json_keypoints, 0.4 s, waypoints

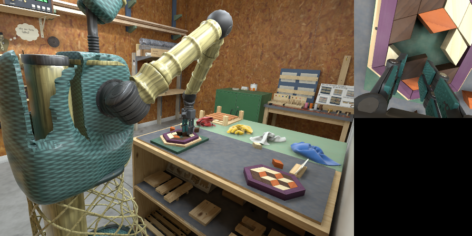R 626 -29 81, 0 -1 -100, -6 100 -1, 34. Base. Camera -304 -841 508, 69 68 -27, 71 -70 4
{"arm": {"points": [625.8, -28.1, 201.0, 627.2, -56.2, 81.2, 624.2, -2.6, 80.7]}, "base": [0.0, 0.0, 0.000]}

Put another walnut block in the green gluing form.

{"arm": {"points": [630.8, -31.9, 197.1, 632.1, -56.8, 77.3, 629.5, -9.2, 76.9]}}
